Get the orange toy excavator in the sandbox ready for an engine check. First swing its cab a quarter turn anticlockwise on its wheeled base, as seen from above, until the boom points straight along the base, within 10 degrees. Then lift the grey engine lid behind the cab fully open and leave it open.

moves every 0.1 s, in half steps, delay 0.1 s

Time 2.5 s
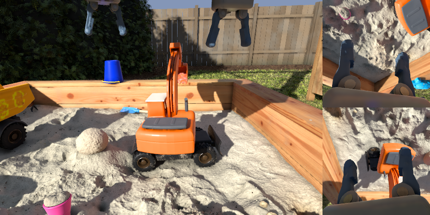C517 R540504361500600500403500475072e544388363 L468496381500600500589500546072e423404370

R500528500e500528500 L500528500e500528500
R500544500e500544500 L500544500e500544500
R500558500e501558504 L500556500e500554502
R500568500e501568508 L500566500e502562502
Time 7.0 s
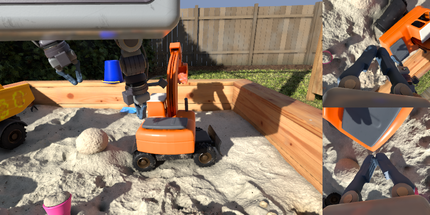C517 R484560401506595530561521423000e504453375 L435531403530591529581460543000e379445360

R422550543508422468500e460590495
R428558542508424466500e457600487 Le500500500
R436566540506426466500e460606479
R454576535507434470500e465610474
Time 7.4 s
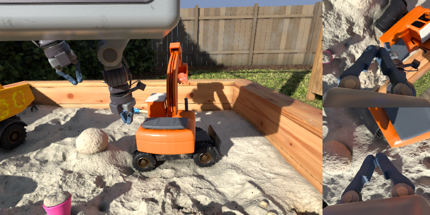C517 R471568408508592537590510457000e497468375 L435531403530591529581460543000e379445360

R471580530506446475500e476610470
R490570522505464483500e489592474
R501556516e500570480
R506534509
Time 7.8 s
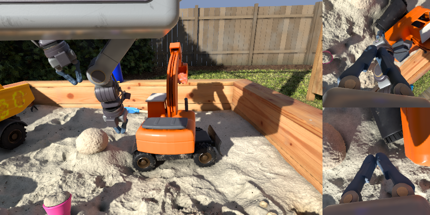C517 R465580413509590542599496488000e492485371 L435531403530591529581460543000e379445360

R505518505
hold
hold
hold
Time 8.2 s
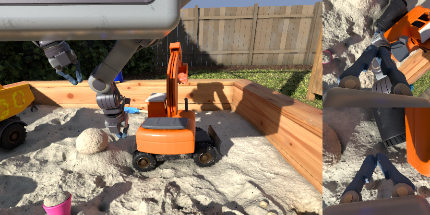C517 R465584414509590543599495491000e493490369 L435531403530591529581460543000e379445360

R519498503 L507502503
R537496503e541490523 L513504506502500498500
R554496504 L528510509
R563494501500496498500 L543512514
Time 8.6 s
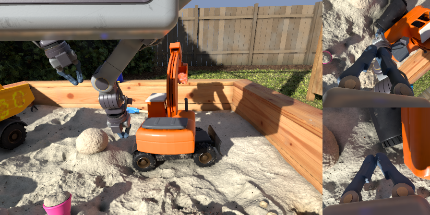C517 R468584414509590543599495491000e495489371 L436531404530591529581460543000e380445361

R566496484499486494500 L559518520504500497500
R567498463498476490500 L567520522503500495500
R572498448497466484500 L573522523503500495500
R579498441495460483500 L578522524503500495500e555530533
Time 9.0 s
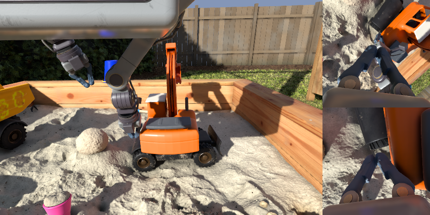C517 R478583411508590544600492499000e503485376 L444534407531590531580458542000e386447365

R587498441494456479500 L578522524505500495500
R594498444494454479500 L576522525
R599496453494454479500 L576522525505500495500
R605496461496454478500 L575522523505500495500
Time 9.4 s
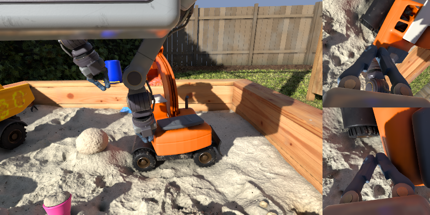C517 R492583402507590544595481523000e510479379 L457537411533589532579455541000e395452371

R609494472496454478500 L575522523
R613494482496454478500 L576522525503498495500
R613494494496454478500 L576522525503498495500
R614494504496454478500 L576522525505500495500
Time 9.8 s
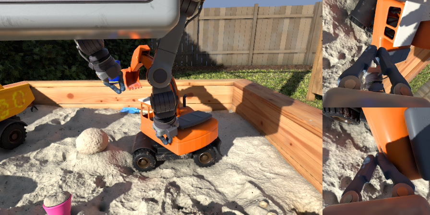C517 R509582398507590544583471547000e517473380 L469541415535587534578453541000e406456374

R615494518496454478500 L576522525505500495500
R613494528496456478500 L574522525505500495500
R609492539496456480500 L576522525505500495500
R600492545496458480500e538494499 L574522525
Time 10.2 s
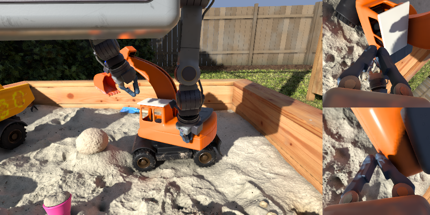C517 R527581401506590543565463566000e523470381 L481545419537585536577450540000e416462375

R584494548497462484500 L569522522503500495500
R567494545497468486500 L561518521
R547496536498476490500 L546514516504500497500
R529498525501484492500 L530510511
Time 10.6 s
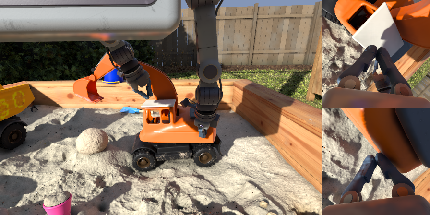C517 R540580408505590543547460579000e528470381 L492548423539584537576448539000e427469374

R515500514 L515506505
R507500507 L507502503
hold
hold
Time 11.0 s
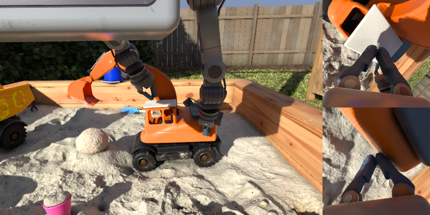C517 R543580410506590544542458581000e529470381 L495549424540584538576447538000e431471373

hold
R519488484 L505510503502498498500
R542474472500496502500 L507520505
R564458482499486508500 L509526504
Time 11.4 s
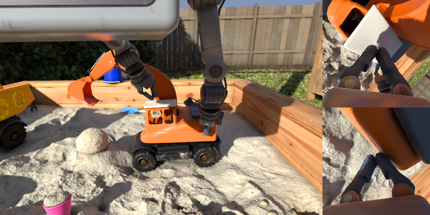C517 R544579410506590544542458581000e530470381 L495550424540583538575446538000e431472373

R579448508499474514500 L508524501
R581444540499466518500 L506518501
R572446562500460522500 L502514502
R552458582498456523500 L500510502
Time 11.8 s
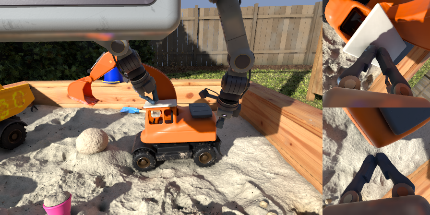C517 R556572411494590543534461586000e539466379 L496553424540583539575446539000e433475372

R533472594498456521500 L498508500
R509484596497460519500 L500508498
R490492591499466514500 L500510498
R474498568499478508500 L499512496
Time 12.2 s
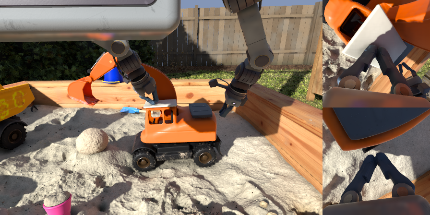C517 R561567424476589538519466592000e550472375 L496554425540583539575446538000e433476372

R463500543501488504500
R460502524 L499514496
R461502511
R472500505
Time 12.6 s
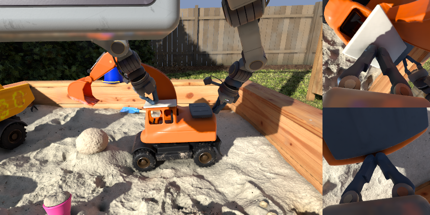C517 R555567433468588535511467594000e551480374 L496554425540583539574445538000e433476372

R482494501
R482486501
R482476499
R478470500
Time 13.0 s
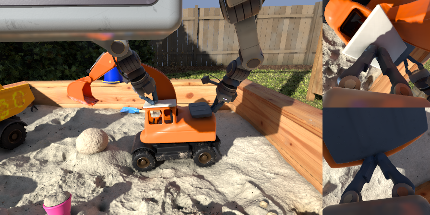C517 R554566434469588536511466593000e549478375 L496554424540583539575446539000e433476372

R476466500
R474468501
R475470498
R489476498
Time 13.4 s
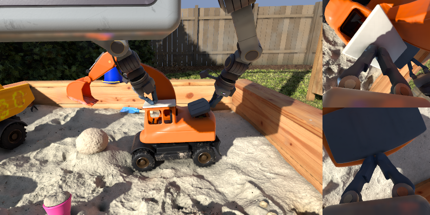C517 R552560434469588536511466593000e547472376 L495554424540583539575446539000e433476372

R506484497
R518502497
R526518497
R522532496
